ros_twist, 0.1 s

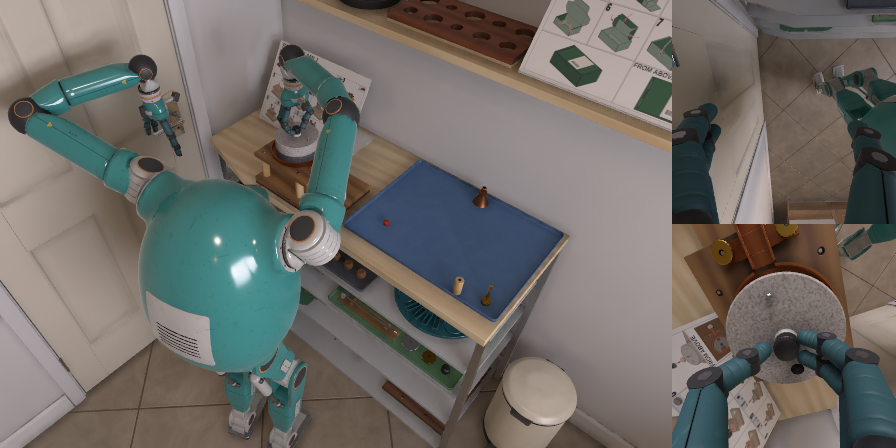R 505 71 217, 0 0 -100, -84 54 0, 25, tips 0 -21 145, 12 21 147, -12 21 146. L 251 378 239, 0 -1 -100, -35 -94 1, 126, tips 0 75 145, 12 -74 147, -12 -74 147. Base. Camera -657 -621 1198, 62 30 -73, 43 -90 0

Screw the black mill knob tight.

right_twist: {linear: {x: 0.002, y: 0.007, z: 0.002}, angular: {x: 0.01, y: -0.01, z: 2.08}}
right_gripper: {position: 0.025}
right_thumb: {thumb_x: 0.000, thumb_y: 0.000, thumb_z: 0.000}
right_index: {index_x: 0.000, index_y: 0.000, index_z: 0.000}
right_middle: {middle_x: 0.000, middle_y: 0.000, middle_z: 0.000}
left_twist: {linear: {x: 0.000, y: 0.000, z: 0.000}, angular: {x: 0.00, y: 0.00, z: 0.00}}
left_gripper: {position: 0.126}
left_thumb: {thumb_x: 0.000, thumb_y: 0.000, thumb_z: 0.000}
left_index: {index_x: 0.000, index_y: 0.000, index_z: 0.000}
left_middle: {middle_x: 0.000, middle_y: 0.000, middle_z: 0.000}
cmd_vel: {linear: {x: 0.000, y: 0.000}, angular: {z: 0.00}}
